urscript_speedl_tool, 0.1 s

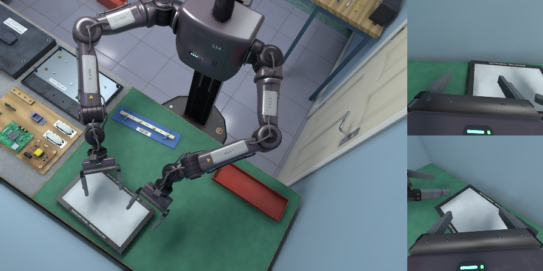R -174 1197 286, 19 57 -80, -97 0 -23, 110. L -27 1199 191, -49 58 -65, -80 0 60, 110. Base. Camera 1331, 15 90 40, 99 -17 0

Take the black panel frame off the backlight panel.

speedl(in_tool([0.000, 0.000, 0.000, 0.00, 0.00, 0.00]), a=5) # right
rq_move(0) # right
speedl(in_tool([0.007, -0.007, 0.009, 0.00, 0.00, 0.00]), a=5) # left
rq_move(93) # left
set_base([0.000, 0.000, 0.00])
